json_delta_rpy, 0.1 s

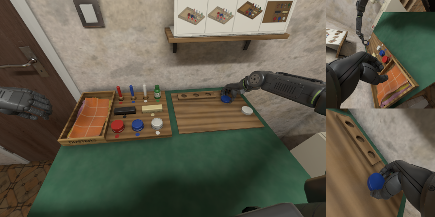R 585 -463 826, 0 0 -100, 98 21 0, 44, tips 14 10 105, 18 68 105, 3 66 105, -11 60 102, -23 61 92. L 455 299 1001, 28 -2 -96, 9 100 1, 19, tips 16 -28 105, 18 -60 105, 3 -60 105, -10 -61 102, -23 -62 92. Base. Head -12 46. Camera 132 -17 1297, 68 -14 -72, -20 -98 0

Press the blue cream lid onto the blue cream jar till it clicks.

{"right": {"position": {"x": -3.0, "y": 13.2, "z": 12.6}, "rotation": {"roll": 0.0, "pitch": 0.0, "yaw": 0.7}, "grip": 0.36}, "left": {"grip": 0.23}}
